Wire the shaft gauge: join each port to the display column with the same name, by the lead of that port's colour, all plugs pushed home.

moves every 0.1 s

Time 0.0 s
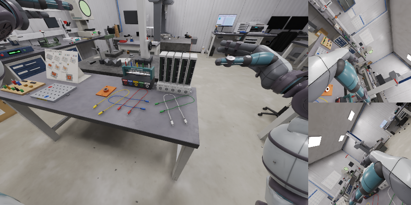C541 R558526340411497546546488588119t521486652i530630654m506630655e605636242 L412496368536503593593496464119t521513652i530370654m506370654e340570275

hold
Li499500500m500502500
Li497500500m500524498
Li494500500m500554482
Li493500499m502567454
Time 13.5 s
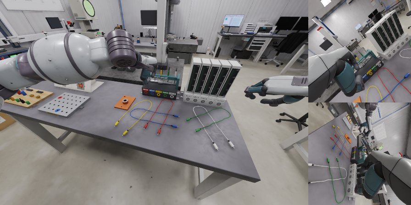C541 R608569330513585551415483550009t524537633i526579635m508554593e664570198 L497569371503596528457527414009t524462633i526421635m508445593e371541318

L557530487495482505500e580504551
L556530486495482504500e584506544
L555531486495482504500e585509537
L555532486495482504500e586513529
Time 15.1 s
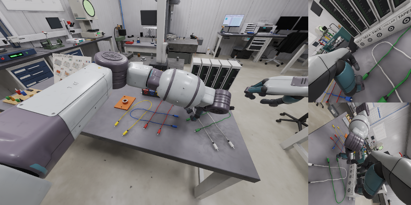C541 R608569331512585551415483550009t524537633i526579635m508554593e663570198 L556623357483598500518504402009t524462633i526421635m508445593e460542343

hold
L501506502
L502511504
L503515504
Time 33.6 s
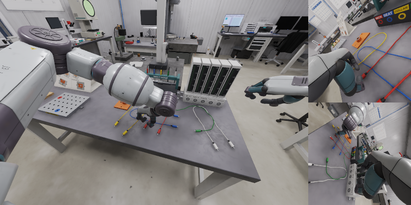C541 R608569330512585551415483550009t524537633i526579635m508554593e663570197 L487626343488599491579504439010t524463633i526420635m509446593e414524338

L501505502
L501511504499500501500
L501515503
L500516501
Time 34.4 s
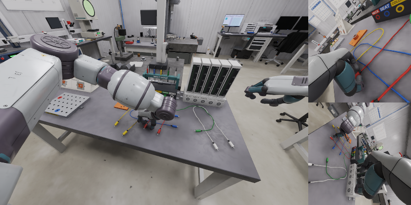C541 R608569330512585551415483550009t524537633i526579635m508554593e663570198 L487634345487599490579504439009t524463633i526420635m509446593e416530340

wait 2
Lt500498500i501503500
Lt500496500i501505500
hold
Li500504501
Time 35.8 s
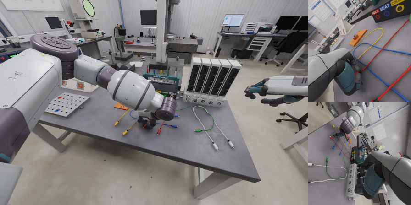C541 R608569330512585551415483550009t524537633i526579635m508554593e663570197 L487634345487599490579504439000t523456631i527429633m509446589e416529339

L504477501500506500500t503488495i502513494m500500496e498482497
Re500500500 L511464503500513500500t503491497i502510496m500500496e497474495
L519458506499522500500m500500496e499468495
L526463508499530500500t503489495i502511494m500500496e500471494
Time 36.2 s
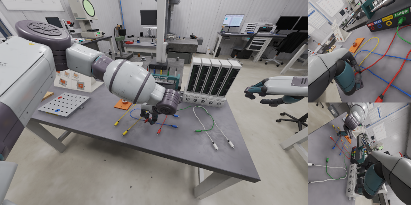C541 R608569330512585551415483550009t524537633i526579635m508554593e663570197 L492621346486599492566503425000t523456632i528429635m509446583e415519338

L532468512499534500500t504486493i503514492m500500496e501472494
L534480512499535500500t504483491i503516490m500499497e501483496
Re500500500 L536486513499535500500t505481490i503518489e500487497
L536492512499535500500t505479489i501520487m500498499e501490497
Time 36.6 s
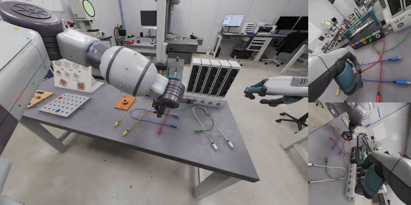C541 R608569331512585551415483550009t524537633i526579635m508554593e663570198 L504611351483598498526503403000t523456632i530430635m509445579e416511336

L537497512499535500500t506477487i504522485e499495498
L539495514499536499500e497496498
L540499515499536499500e497502500
L540501515499535498500e499505501
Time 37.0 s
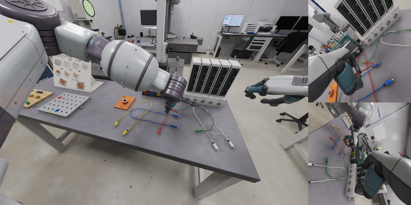C541 R608568330512585551415483550009t524537633i526579635m508554593e663570198 L523608358482598507466501406000t523456632i528430635m509444579e417508336

L541504515499535499500e502505502
L542503516499536499500e507505503
L543504516499535499500e511505504
L543504517499534498500e517502504
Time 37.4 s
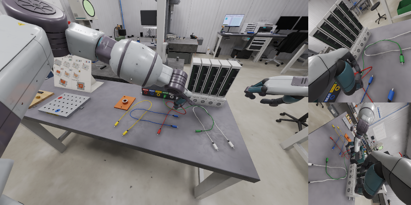C541 R608569331513585551415483550009t524537633i526579635m508554593e663570197 L542609365488598515423500436000t523456632i528430635m509444579e422509337

L538509515499532499500e522501504
L535505515499528499500
L530506513499524499500
L526508512499520499500
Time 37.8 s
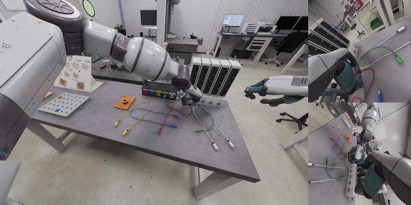C541 R608569330512585551415483550009t524537633i526579635m508554593e663570198 L557611371494598518403499474000t523456632i528430635m509444579e433508338

L522509512499518499500
L521510512500517499500e512528508
L520512512500517499500e511536508
L520516513500518499500
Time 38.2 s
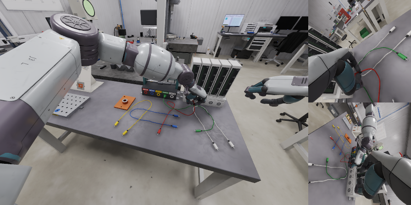C541 R608569330512585551415483550009t524537633i526579635m508554593e663570198 L567615376499598519400499500000t523456632i528430635m509444579e439520342

L520521517500518500500
L518528521500517500500
L514526521500513499500
L508519517500507499500
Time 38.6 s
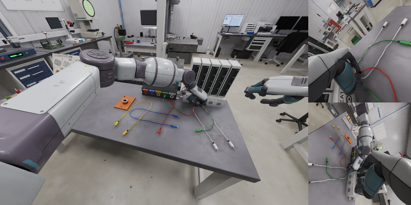C541 R608569330512585551415483550009t524537633i526579635m508554593e663570197 L574626384504598517403500524000t523456632i528430635m509444579e447543343

L504509510501503500500
L501503503t507477487e505500500
hold
hold
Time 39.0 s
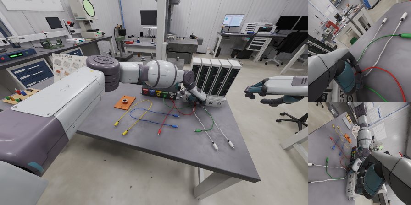C541 R608569330512585551415483550009t524537633i526579635m508554593e663570198 L576628387505598518404500526000t523456632i528430635m509444579e450545344

hold
L500500501
hold
hold
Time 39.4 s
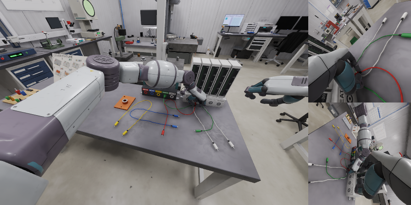C541 R608569330512585551415483550009t524537633i526579635m508554593e663570197 L575628387504598518403500526000t523456632i528430635m509444579e450545343

hold
hold
L502499505501499500500
L504499509
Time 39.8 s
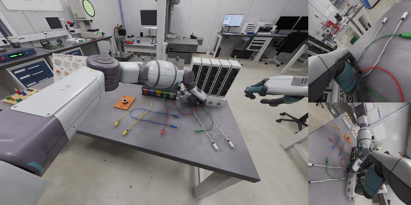C541 R608569330512585551415483550009t524537633i526579635m508554593e663570197 L576628387504598518403500526000t523456632i528430635m509444579e450545343

L503499508500499499500
L502500504
hold
hold
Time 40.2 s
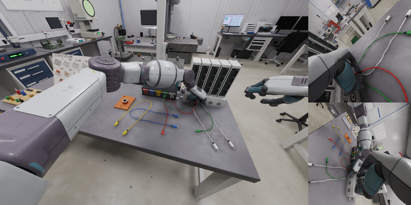C541 R608569330512585551415483550009t524537633i526579635m508554593e663570197 L577628390505598519403500525000t523456632i528430635m509444579e452546343

L500500500
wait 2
L499500500
L499500501
hold
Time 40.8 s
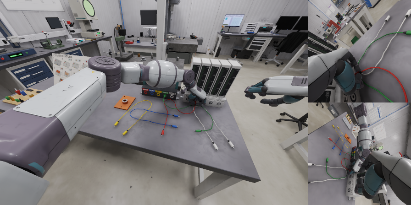C541 R608569330512585551415483550009t524537633i526579635m508554593e663570197 L576628391505598519403500525000t523456632i528430635m509444579e451546343

L500500501
L501500502t508477487i505522484
L501500504
L501499504
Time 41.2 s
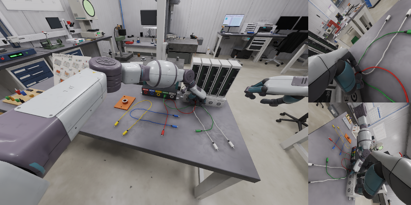C541 R608569330512585551415483550009t524537633i526579635m508554593e663570197 L577628392505598519403500525000t524456632i527430635m509444579e452547343

L500499504
L500498504
L500497505
hold
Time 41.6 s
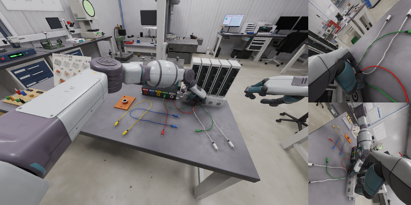C541 R608569330512585551415483550009t524537633i526579635m508554593e663570198 L577627392505598519403500525000t527456632i527430634m509444579e453547343

L499499505500499500500
L499499504
hold
L499498504501500500500
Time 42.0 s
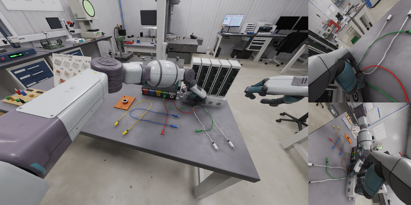C541 R608569330512585551415483550009t524537633i526579635m508554593e663570198 L577627393505598519403500525000t527456632i527430634m509444579e453547343

L498498504503502499500
L498497504504503499500
L498496505505504498500e497496501
L498495505505504498500t502477488e494496500
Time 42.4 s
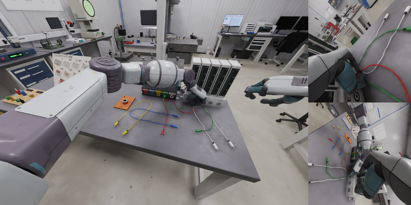C541 R608569330512585551415483550009t524537633i526579635m508554593e663570198 L577627393507597523404500529000t528456632i527430635m509444579e452547343

L498496507505503498500
L499497508503502499500
L500497511502501499500
L500497513t498477485i505522485
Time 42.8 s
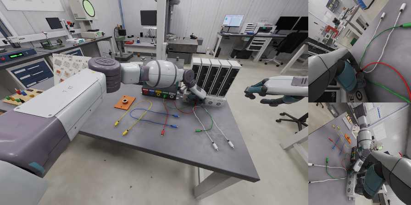C541 R608569331512585551415483550009t524537633i526579635m508554593e663570198 L577626394509596528406500533000t532455633i527429635m509444579e451548344

L500499513
L499498515
hold
L499499514500499500500
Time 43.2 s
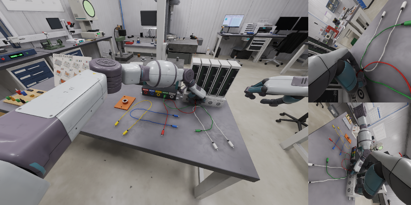C541 R608569331512585551415483550009t524537633i526579635m508554593e663570198 L578626396509595528406500533000t532454632i527430634m509444579e452548344

L500500508
hold
hold
hold
